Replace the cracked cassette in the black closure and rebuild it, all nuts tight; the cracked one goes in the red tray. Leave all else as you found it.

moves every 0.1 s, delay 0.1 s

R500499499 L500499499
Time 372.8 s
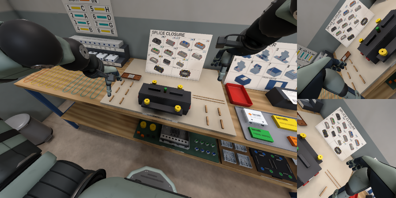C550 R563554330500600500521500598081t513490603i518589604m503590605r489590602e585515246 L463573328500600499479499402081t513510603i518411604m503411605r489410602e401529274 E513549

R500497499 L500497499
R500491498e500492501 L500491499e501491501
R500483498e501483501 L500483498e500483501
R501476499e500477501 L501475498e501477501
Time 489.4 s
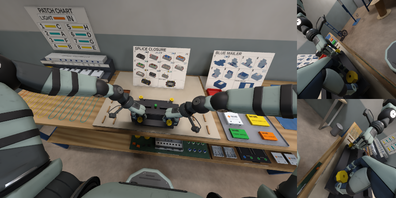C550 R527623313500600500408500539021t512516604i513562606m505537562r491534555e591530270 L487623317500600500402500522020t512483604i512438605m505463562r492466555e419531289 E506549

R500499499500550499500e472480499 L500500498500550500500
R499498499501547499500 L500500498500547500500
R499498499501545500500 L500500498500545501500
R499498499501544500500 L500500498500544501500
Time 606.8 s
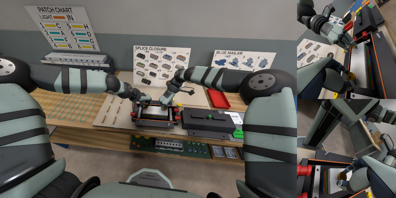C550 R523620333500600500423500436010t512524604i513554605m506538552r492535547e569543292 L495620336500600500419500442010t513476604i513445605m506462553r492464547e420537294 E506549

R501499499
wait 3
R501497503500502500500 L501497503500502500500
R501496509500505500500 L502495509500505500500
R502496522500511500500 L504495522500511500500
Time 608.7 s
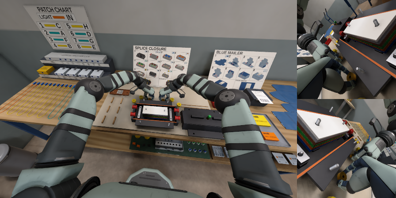C550 R525638364500600500400500506010t512524604i513554605m506538552r492535547e567566299 L500638366500600500401500514010t513476604i513445605m506462553r492464547e447564310 E506549

R500500498 L499501498500500500500
Rt502512497r499501499 L500499499
hold
hold
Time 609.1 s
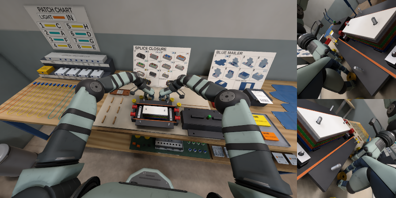C550 R525639364500600500400500507010t513524604i513554605m506538552r491536547e568566299 L500639366500600500401500514010t513476604i513445605m506462553r492464547e447565311 E506549

hold
Lt499489497
hold
R500498498
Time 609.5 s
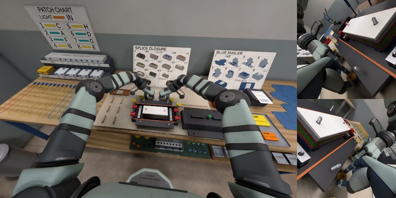C550 R525638364500600500400500507010t513524604i513554605m506538552r491536546e568566299 L500639366500600500401500514010t513476604i513445605m506462553r492464547e447565311 E506549

hold
hold
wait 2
R500500498
L500500498
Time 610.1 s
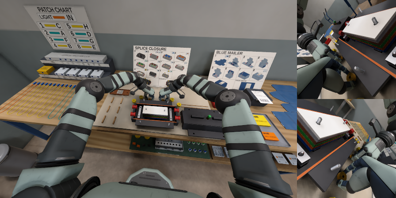C550 R525638364500600500400500507010t513524604i513554605m506538552r491536546e568566299 L500639366500600500401500514010t512476604i513445605m506462553r492464547e447565311 E506549

R500501498 L500501498
hold
R500501498 L499501498
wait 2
Lt502489497
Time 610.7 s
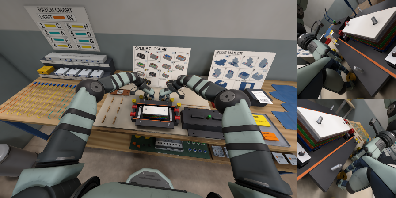C550 R525639364500600500400500507011t513523604i513555605m506538552r491536546e568566300 L500639366500600500401500514010t512476604i513445605m506462553r492464547e447565311 E506549

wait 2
Rt500506499i501494499 Lt501494499i501506499
Rt500499500i500499500 Lt499500500i500501500
Ri500501500 Lt500501500i500499500
hold
R500500499t500499500i500501500 Lt500501500i500499500
Ri500501500 Lt500501500
Rt500497500i500503500 Lt500504500i500497500
